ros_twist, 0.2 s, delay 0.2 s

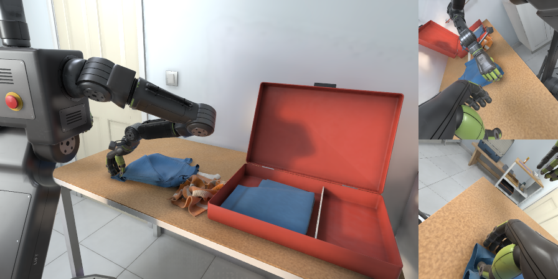R 266 -111 16, -1 0 -100, 30 95 -1, 29, tips 15 25 124, 21 69 125, 4 68 125, -12 68 122, -27 70 109. L 348 105 172, 0 0 -100, 20 98 0, 49, tips 15 -15 125, 21 -79 125, 4 -79 125, -13 -79 122, -28 -81 110. Base. Camera -594 -616 501, 94 13 -33, 15 -99 4

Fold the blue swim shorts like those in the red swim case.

right_twist: {linear: {x: -0.003, y: -0.010, z: -0.001}, angular: {x: 0.00, y: 0.00, z: 0.00}}
right_gripper: {position: 0.015}
right_thumb: {thumb_x: 0.005, thumb_y: 0.045, thumb_z: -0.010}
right_index: {index_x: 0.000, index_y: -0.015, index_z: -0.005}
right_middle: {middle_x: 0.000, middle_y: -0.002, middle_z: -0.005}
right_ring: {ring_x: 0.000, ring_y: -0.015, ring_z: 0.000}
right_little: {little_x: 0.000, little_y: -0.015, little_z: 0.000}
left_twist: {linear: {x: 0.000, y: 0.000, z: 0.000}, angular: {x: 0.00, y: 0.00, z: 0.00}}
left_gripper: {position: 0.049}
left_thumb: {thumb_x: 0.000, thumb_y: 0.000, thumb_z: 0.000}
left_index: {index_x: 0.000, index_y: 0.000, index_z: 0.000}
left_middle: {middle_x: 0.000, middle_y: 0.000, middle_z: 0.000}
left_ring: {ring_x: 0.000, ring_y: 0.000, ring_z: 0.000}
left_little: {little_x: 0.000, little_y: 0.000, little_z: 0.000}
cmd_vel: {linear: {x: 0.000, y: 0.000}, angular: {z: 0.00}}
